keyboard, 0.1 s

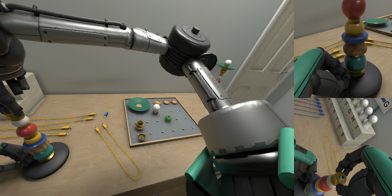R -310 222 203, 0 100 0, -88 0 48, 18, tips 10 29 124, 25 61 125, 7 63 125, -10 42 56, -22 41 51. L -348 434 174, 58 79 22, -1 27 -96, 0, tips 14 -42 124, 22 -52 126, 4 -52 125, -12 -49 120, -28 -53 109. Base. Head -41 24. Camera 474, 8 55 83, 99 -15 0

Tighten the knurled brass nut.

R> e5 x15 thumb 2 0 0
